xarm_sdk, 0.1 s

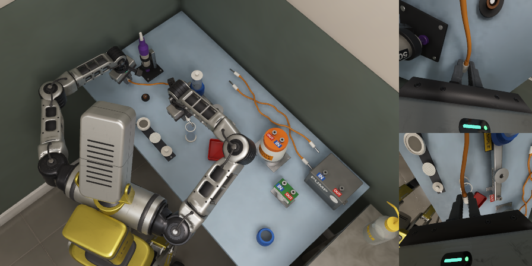R 454 -46 972, 11 -4 -99, 90 -42 11, 13. L 582 301 806, 13 0 -99, -96 23 -13, 14. Base. Camera -167 -383 2343, 38 17 -91, 42 -91 0
right.set_servo_cartesian([454.3, -46.4, 971.8, 173.6, -0.7, 65.0])
right.set_gripper_position(104)
left.set_servo_cartesian([582.4, 300.8, 806.1, -172.8, 1.5, -103.4])
left.set_gripper_position(105)
base.move(0.0, 0.0, 0.0)

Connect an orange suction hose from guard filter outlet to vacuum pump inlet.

right.set_servo_cartesian([454.3, -46.4, 973.8, 173.6, -0.8, 65.0])
right.set_gripper_position(0)
left.set_servo_cartesian([582.4, 300.3, 809.6, -172.7, 1.5, -103.4])
left.set_gripper_position(0)
